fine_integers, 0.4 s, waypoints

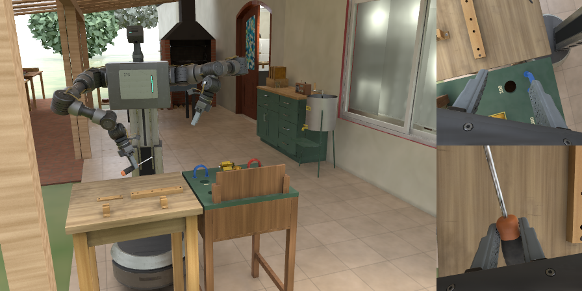R 417 -25 106, 7 39 -92, 90 38 23, 26. L 468 300 349, -11 -42 -90, -96 26 -1, 56. Base. Camera 2307 184 747, -95 12 -28, 13 99 -1
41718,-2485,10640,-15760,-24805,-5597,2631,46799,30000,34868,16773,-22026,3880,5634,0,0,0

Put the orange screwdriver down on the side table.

41113,-3445,8649,-21383,-20484,-2993,0,46791,29989,34878,16772,-22026,3882,5634,-6,0,-4
